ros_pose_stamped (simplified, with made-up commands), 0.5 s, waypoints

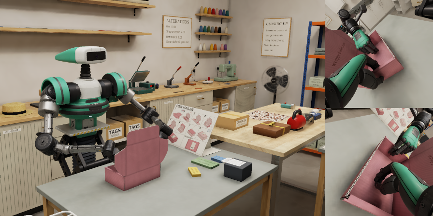R 442 -51 17, 1 0 -100, 2 100 0, 0, tips 15 41 123, 23 53 124, 6 56 125, -10 41 65, -22 39 58. L 449 114 44, 2 -9 -100, 2 100 -9, 5, tips 15 -34 123, 23 -54 125, 6 -55 124, -10 -43 54, -22 -42 51. Base. Camera 1655 -1031 726, -68 70 -21, 72 70 1
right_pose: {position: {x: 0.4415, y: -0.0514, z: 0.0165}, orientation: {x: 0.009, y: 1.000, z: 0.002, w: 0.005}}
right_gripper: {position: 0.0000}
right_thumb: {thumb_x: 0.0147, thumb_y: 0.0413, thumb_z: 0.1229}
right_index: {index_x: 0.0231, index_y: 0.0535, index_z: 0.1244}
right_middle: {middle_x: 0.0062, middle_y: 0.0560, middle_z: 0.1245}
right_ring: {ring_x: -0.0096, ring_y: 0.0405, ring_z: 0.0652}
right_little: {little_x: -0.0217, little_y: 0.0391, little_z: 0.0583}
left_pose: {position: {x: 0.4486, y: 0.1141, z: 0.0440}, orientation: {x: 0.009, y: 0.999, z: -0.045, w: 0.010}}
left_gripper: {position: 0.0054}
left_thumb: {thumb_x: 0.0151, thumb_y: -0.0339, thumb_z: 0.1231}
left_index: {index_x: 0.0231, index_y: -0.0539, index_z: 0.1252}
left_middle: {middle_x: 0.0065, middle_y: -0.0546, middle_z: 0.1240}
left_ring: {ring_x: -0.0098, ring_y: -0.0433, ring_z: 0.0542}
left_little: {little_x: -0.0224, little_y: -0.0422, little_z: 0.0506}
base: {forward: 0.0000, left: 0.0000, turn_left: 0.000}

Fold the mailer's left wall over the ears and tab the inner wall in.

right_pose: {position: {x: 0.4412, y: -0.0530, z: 0.0063}, orientation: {x: 0.011, y: 1.000, z: -0.002, w: -0.001}}
right_gripper: {position: 0.0028}
right_thumb: {thumb_x: 0.0146, thumb_y: 0.0373, thumb_z: 0.1242}
right_index: {index_x: 0.0238, index_y: 0.0568, index_z: 0.1252}
right_middle: {middle_x: 0.0058, middle_y: 0.0558, middle_z: 0.1251}
right_ring: {ring_x: -0.0097, ring_y: 0.0406, ring_z: 0.0654}
right_little: {little_x: -0.0206, little_y: 0.0393, little_z: 0.0578}
left_pose: {position: {x: 0.4477, y: 0.1172, z: 0.0408}, orientation: {x: 0.009, y: 1.000, z: -0.024, w: -0.003}}
left_gripper: {position: 0.0091}
left_thumb: {thumb_x: 0.0151, thumb_y: -0.0316, thumb_z: 0.1233}
left_index: {index_x: 0.0233, index_y: -0.0552, index_z: 0.1252}
left_middle: {middle_x: 0.0066, middle_y: -0.0571, middle_z: 0.1240}
left_ring: {ring_x: -0.0098, ring_y: -0.0433, ring_z: 0.0552}
left_little: {little_x: -0.0220, little_y: -0.0422, little_z: 0.0507}
base: {forward: 0.0000, left: -0.0002, turn_left: 0.000}
